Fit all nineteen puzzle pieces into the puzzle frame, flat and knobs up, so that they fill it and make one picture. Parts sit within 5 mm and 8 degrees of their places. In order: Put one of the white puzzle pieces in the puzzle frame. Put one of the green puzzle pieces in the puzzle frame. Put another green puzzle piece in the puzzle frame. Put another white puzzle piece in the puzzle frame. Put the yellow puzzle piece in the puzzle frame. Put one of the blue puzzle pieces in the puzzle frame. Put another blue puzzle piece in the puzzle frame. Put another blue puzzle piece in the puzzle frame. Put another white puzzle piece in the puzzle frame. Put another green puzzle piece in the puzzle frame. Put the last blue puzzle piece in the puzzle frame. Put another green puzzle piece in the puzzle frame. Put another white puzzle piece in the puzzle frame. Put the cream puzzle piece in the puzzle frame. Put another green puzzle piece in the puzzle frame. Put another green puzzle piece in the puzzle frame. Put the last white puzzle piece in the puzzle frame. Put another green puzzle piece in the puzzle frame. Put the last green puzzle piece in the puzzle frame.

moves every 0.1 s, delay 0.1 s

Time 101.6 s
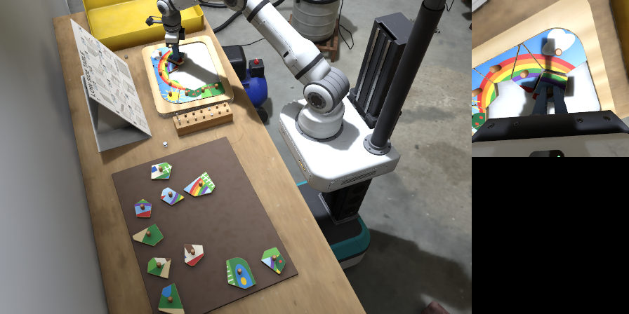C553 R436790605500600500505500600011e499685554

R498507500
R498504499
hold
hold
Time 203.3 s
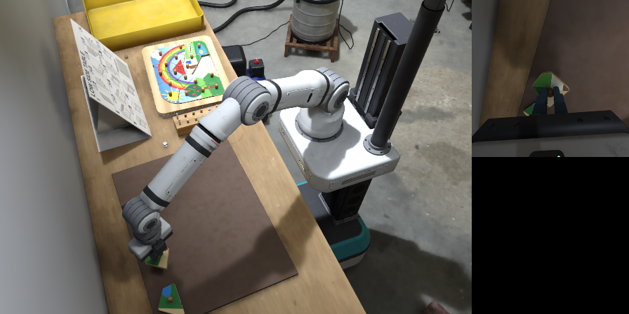C553 R438778386500600500565500576011e504682445

R505482549500491499500
R506492553500491499500
R505498555501492500500
R505500555501492500500
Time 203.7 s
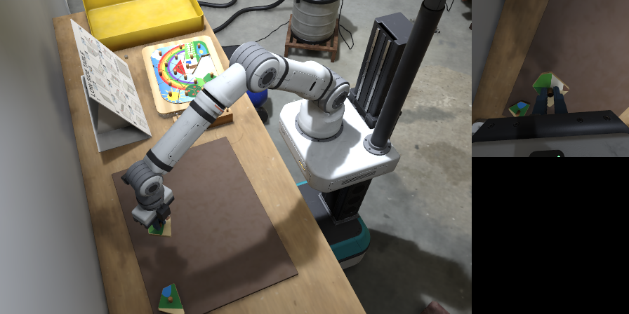C553 R441771408501600500554500584011e508668458

R505500555500491500500
R506499555500491500500
R506499555501491500500
R506500555501492500500
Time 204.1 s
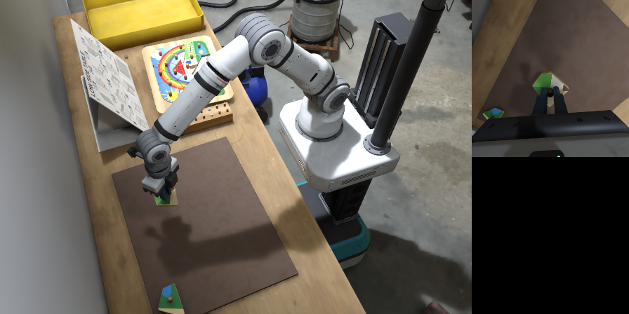C553 R444771432500600500543500590011e512659471

R505500555501492500500
R505500555501491500500
R506500554500491500500
R506500554500491500500
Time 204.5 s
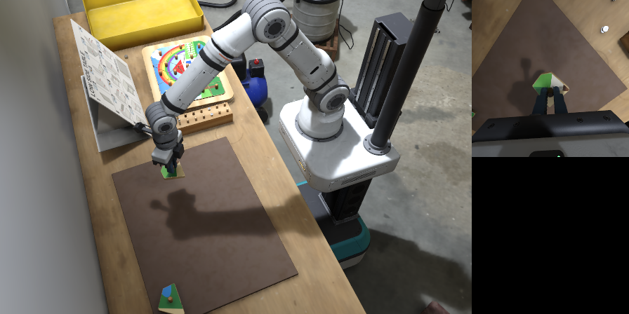C553 R446771456500600500530500595011e515653482

R505499555501491500500
R505499555501492500500
R505500555501492500500
R506500555501491500500
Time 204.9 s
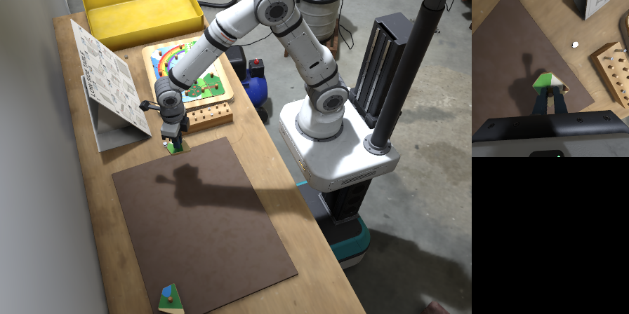C553 R449771480500600500517500598011e518650493

R506500555501491500500
R505500554501492500500
R505500555500492500500
R505499555500491500500
